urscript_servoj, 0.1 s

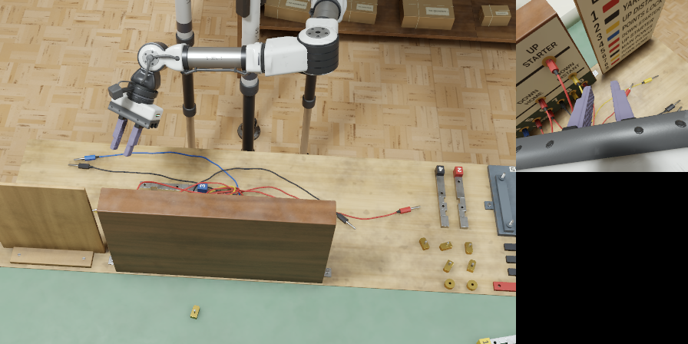R joints 51 108 95 94 116 68 -76, 196 -685 262, 14 -69 -71, -98 -21 0, 26. Torso joints 677. Base. Camera 1041 -1205 1596, -36 43 -83, 74 67 3
servoj([0.8842, 1.8870, 1.6581, 1.6406, 2.0200, 1.1867, -1.3281])
rq_move(194)
set_torso([0.677])
set_base([0.000, 0.000, 0.0000])

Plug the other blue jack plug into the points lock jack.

servoj([0.8622, 1.8110, 1.6757, 1.7062, 2.0576, 1.0154, -1.1652])
rq_move(152)
